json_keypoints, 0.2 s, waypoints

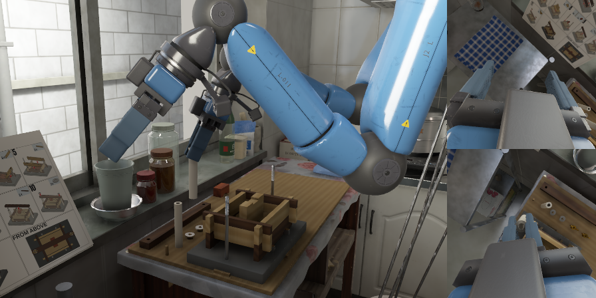R 523 167 271, 33 27 -90, 64 -77 0, 17. L 475 465 365, 55 34 -76, 53 -85 0, 94. Base. Camera 97 915 496, 42 -88 -24, -90 -43 1
{"right": {"points": [482.5, 134.7, 378.8, 510.8, 181.7, 270.5, 534.4, 153.1, 270.6]}, "left": {"points": [409.0, 424.1, 456.2, 504.8, 416.4, 364.5, 445.0, 513.4, 364.6]}, "base": [0.0, 0.0, 0.000]}

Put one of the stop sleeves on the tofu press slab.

{"right": {"points": [417.4, 132.7, 417.6, 448.0, 174.6, 309.0, 461.5, 159.9, 308.9]}, "left": {"points": [409.6, 423.8, 456.0, 505.4, 416.1, 364.2, 445.5, 513.1, 364.4]}, "base": [0.1, 0.2, 0.000]}
